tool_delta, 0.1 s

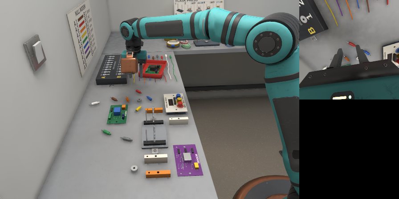R -85 482 933, 0 100 0, 99 0 -10, 41. Base. Camera 1372, -2 56 83, 100 4 0

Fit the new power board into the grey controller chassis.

R429482503500500495500 B500500500
